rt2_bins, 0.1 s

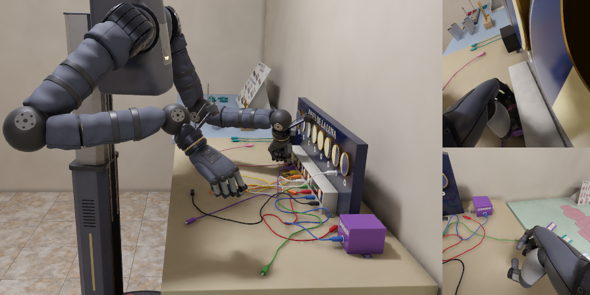R 333 -330 139, 22 26 -94, 77 -64 0, 10, tips 17 29 107, 18 65 107, 7 43 74, -10 40 66, -21 39 59. L 523 260 12, 31 -6 -95, 26 -95 15, 0, tips 13 -37 105, 18 -58 109, 7 -45 63, -10 -43 56, -22 -41 51. Base. Camera 374 -1307 558, -6 95 -30, 100 7 2

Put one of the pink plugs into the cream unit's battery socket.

0 128 128 128 128 128 128 229 128 128 128 128 128 128 128 128 128 128 128 128 128 128 128 126 128 128 128 127 126 255 128 128 128 128 128 128 128 128 128 128 128 128 128 128 128 128 128 128
